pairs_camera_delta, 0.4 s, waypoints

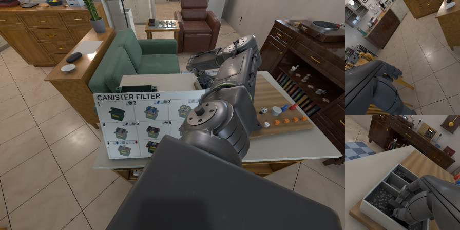R 201 -214 838, -2 45 89, 97 -19 12, 7, tips 13 30 105, 20 50 105, 5 49 105, -9 36 47, -18 35 43. L -522 165 74, 0 62 78, 89 35 -28, 81, tips 13 10 103, 18 -89 104, 3 -90 105, -11 -90 102, -24 -88 86. Base. Head -63 52. Camera 1405, 0 -62 -78

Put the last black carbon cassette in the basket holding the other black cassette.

R: position x=+1 y=-8 z=-9 rotation rx=+0.0 ry=-0.1 rz=+0.1 grip=+3 thumb thumb_x=+0 thumb_y=-1 thumb_z=+0 index index_x=+0 index_y=+2 index_z=+0 middle middle_x=+0 middle_y=+2 middle_z=+0 ring ring_x=+0 ring_y=+0 ring_z=+0 little little_x=+0 little_y=+0 little_z=+0 | L: position x=+0 y=-1 z=+0 | base forward=+0 left=+0 turn_left=+0.0 | head pan=+0.1 tilt=+0.0
